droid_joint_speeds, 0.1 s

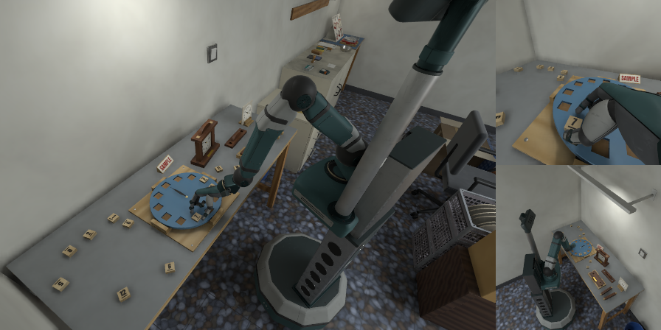R joints -61 43 121 -33 52, 303 514 65, -24 55 -80, 93 37 -2, 24, tips 15 20 125, 15 74 126, 7 44 69. Torso joints 650. Base. Camera -206 744 847, 54 -49 -68, -61 -79 9

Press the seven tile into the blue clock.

[-0.08, -0.17, -0.05, 0.65, -0.04, 0.75, 0.000, 0.000, 0.000, 0.000, -0.015, 0.000, 0.000, 0.000, 0.014, 0.000, 0.000, 0.000, 0.00]
